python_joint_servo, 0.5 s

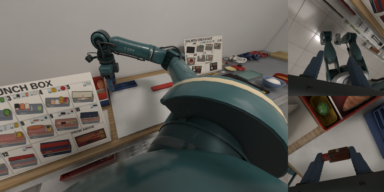R joints 85 57 -71 99 -90 106 2, 461 -302 141, 0 1 -100, 64 -77 -1, 53. L joints 122 76 -91 131 -53 94 -126, 282 234 222, -4 -28 -96, -11 -95 28, 50. Torso joints 352. Base. Head -53 42. Camera 80 -67 437, 45 -59 -67, -80 -60 0
right.servo_j([1.489, 1.002, -1.232, 1.736, -1.564, 1.842, 0.037])
right.gripper.move(0.053)
left.servo_j([2.131, 1.334, -1.594, 2.292, -0.933, 1.646, -2.203])
left.gripper.move(0.050)
torso.move(0.352)
base.move(0.000, 0.000, 0.000)
head.move(-0.927, 0.733)

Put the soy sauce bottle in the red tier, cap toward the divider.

right.servo_j([1.559, 0.628, -1.284, 1.147, -1.695, 1.809, -0.443])
right.gripper.move(0.047)
